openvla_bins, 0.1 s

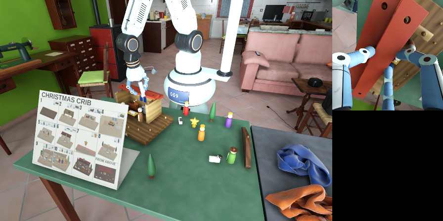R -129 -93 870, 12 74 66, -56 60 -57, 41, tips 0 -35 146, 21 14 145, -22 14 145. Base. Camera 559, 0 -84 -54

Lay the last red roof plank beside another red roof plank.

128 128 128 131 130 125 47 128 128 128 128 128 128 128 128 128 128 128 128
